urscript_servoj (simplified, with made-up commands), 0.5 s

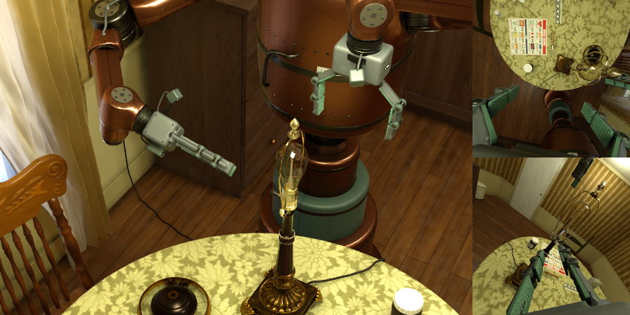R joints 62 51 -65 82 -25 51 -140, 601 11 1125, -7 96 -27, 62 25 75, 35. L joints 115 74 -80 105 121 -100 57, 528 261 1293, 0 0 -100, 0 -100 0, 138. Torso joints 449. Camera 1665 650 2261, -65 -37 -67, -50 87 0
right: servoj([1.0873, 0.8918, -1.1407, 1.4229, -0.4439, 0.8974, -2.4351])
right: rq_move(191)
left: servoj([2.0070, 1.2955, -1.3912, 1.8248, 2.1180, -1.7535, 0.9956])
left: rq_move(0)
set_torso([0.449])

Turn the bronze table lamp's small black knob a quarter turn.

right: servoj([0.8840, 0.7239, -1.0060, 1.4423, -0.3358, 0.7379, -2.5391])
